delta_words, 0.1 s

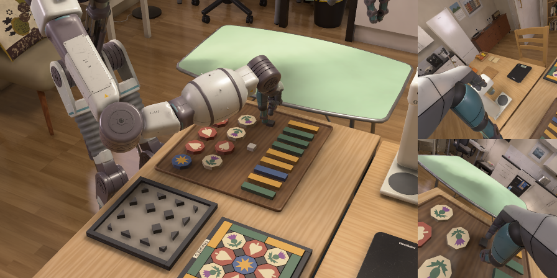R 180 1078 1592, 0 100 1, 48 0 88, 16, tips 21 32 153, 23 84 155, 9 54 93. L 371 637 1438, 0 100 0, -65 0 76, 119, tips 22 14 152, 30 -130 154, 6 -130 154. Camera 1135, -1 59 80, 100 1 0

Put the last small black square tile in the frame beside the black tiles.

R right 11 down 4 away 15 ccw 1 close 1t500500500i499500500m500499500 L left 1 tipaway 0
